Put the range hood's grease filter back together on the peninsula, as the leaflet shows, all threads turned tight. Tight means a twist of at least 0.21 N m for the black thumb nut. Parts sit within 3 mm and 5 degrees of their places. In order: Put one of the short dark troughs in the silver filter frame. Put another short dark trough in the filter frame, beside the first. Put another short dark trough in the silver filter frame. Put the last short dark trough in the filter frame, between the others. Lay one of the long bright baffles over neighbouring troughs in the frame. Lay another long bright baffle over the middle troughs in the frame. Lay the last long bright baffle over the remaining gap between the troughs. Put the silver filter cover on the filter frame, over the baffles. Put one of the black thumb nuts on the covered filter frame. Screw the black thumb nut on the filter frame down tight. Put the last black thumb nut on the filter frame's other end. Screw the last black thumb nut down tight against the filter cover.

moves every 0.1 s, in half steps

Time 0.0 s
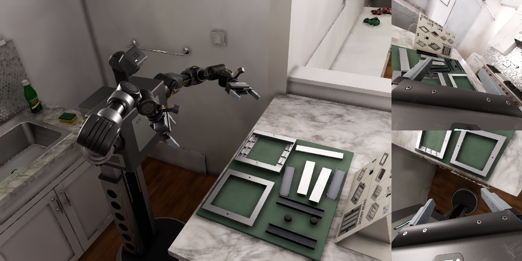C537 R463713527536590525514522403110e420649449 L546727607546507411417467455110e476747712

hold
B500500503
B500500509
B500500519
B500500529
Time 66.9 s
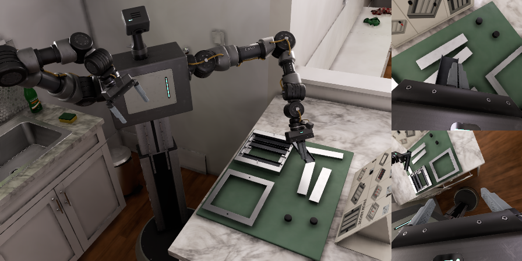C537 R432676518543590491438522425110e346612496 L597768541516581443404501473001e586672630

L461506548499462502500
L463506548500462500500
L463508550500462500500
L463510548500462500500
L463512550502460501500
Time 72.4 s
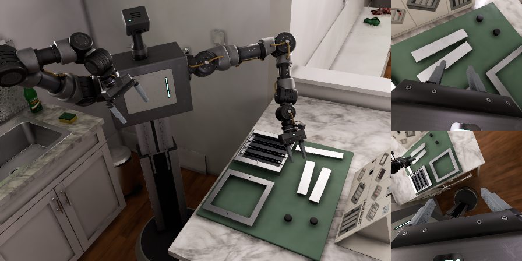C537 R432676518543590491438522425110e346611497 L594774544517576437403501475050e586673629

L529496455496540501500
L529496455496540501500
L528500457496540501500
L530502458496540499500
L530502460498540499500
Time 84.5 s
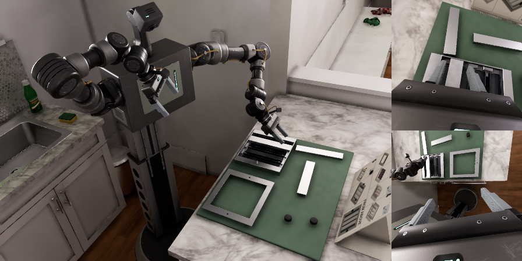C537 R465676527543590509473522406110e394612472 L589780592562570466452500412050e566702676

L594464470500494500500
L598474470500494500500
L598486470500494500500
L599492468500494500500
L599500468500494500500
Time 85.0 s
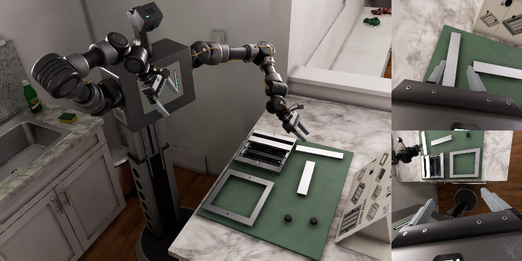C537 R465676527543590509473522406110e394612472 L614774584564570469457500410050e570701669

L597506467501494498500
L582518473501496498500
L566524477
L536530488
L512530496
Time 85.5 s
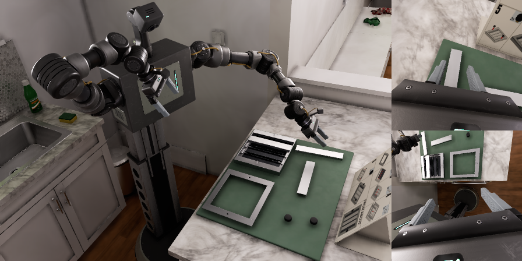C537 R465676526543590509473522406110e394612472 L633779578566570471459500409050e572707658

L499522502
L497510501
L500504500500498500500
hold
hold
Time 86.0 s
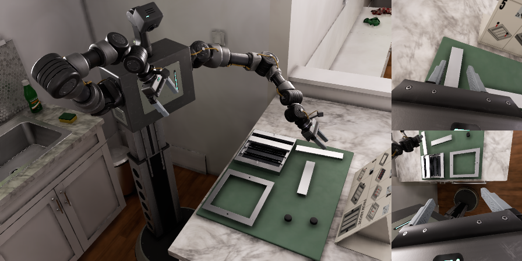C537 R465676527543590509473522406110e394612472 L633782578566570471460500408050e572709657

hold
L497500501
hold
hold
hold
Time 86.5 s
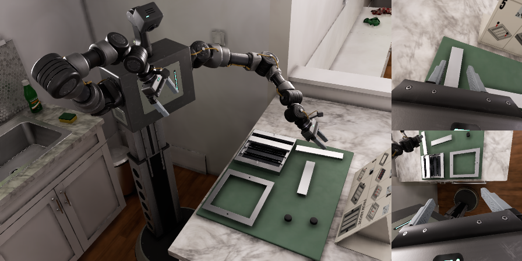C537 R465676527543590509473522406110e394612472 L633782578566570471460500408050e572709657

L512514496e502504488
L522530491e502512477
L530544488
L530550488
L522546491
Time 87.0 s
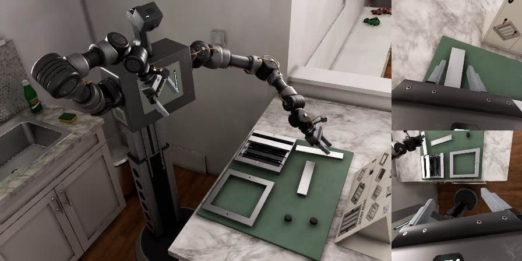C537 R465676526543590509473522406110e394612472 L639790576566570471460500408050e572713651

L513534494
L505520498
L501510498
hold
hold
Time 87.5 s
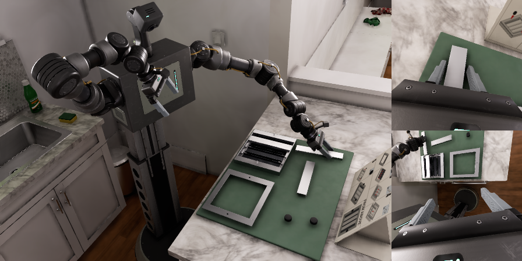C537 R465676526543590509473522406110e394612472 L640795575566570471460500408050e571716648

hold
L502500501501500498460
L500500500501500498460
L499500502500500500460
L500498500500500500460
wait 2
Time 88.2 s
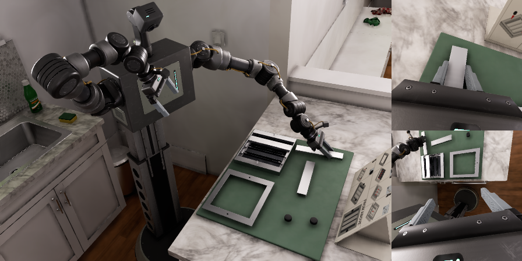C537 R465676526543590509473522406110e394612472 L641795575566569472460501408039e571716648

hold
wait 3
L497482501
L496464501
L484444503
L464440504499502502500
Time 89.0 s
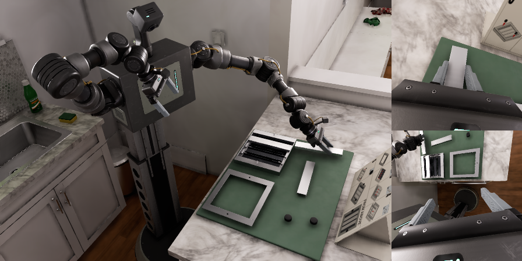C537 R465676526543590509473522406110e394612472 L638788575566569472460501408039e572713651

L438442507499504502500
L413452511500506500500
L400466512
L395476513500504500500
L391486513500506500500
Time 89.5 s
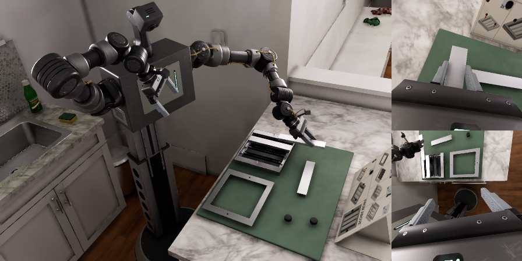C537 R465676527543590509473522406110e394612472 L616778578565569469457500410039e571706662

L389492513500506500500
L387498512499506502500
L393500512
L402506511500504500500
L414510509500504500500
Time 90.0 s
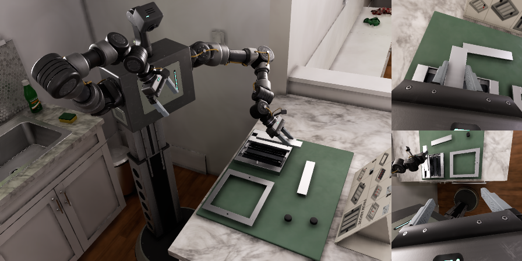C537 R465676527543590509473522406110e394612472 L590777581564569466453500412039e568706669

L423516506500504500500e474544512
L438524505500504500500e463570508
L452534508e458582499
L475534506
L492534504
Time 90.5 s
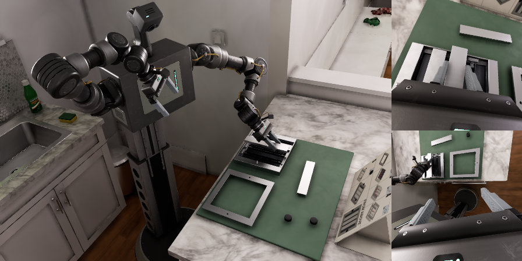C537 R465676527543590509473522406110e394612472 L577784583563569464451500413039e561720670

L503524499
L501514498
L500504500
hold
hold
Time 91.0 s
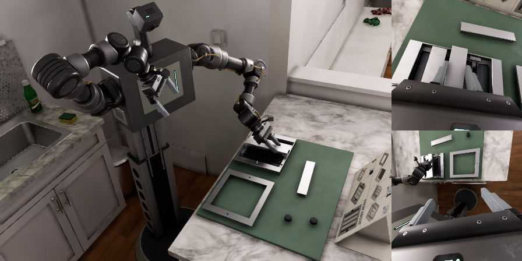C537 R465676526543590509473522406110e394612472 L577787583563569465451500413039e559723669

hold
hold
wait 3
L498512499
L496524499
L496526499
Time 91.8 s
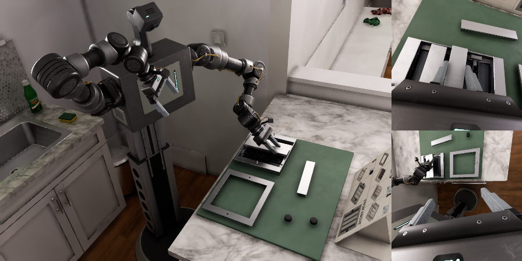C537 R465676527543590509473522406110e394612472 L577790582563569464451500413039e559724668

L498520499
L501518498501500503500
L503508499
hold
L500500500
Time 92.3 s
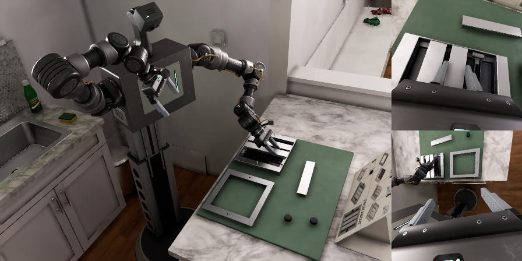C537 R465676526543590509473522406110e394612472 L577793582562570465451500413039e558725668

hold
hold
hold
hold
hold
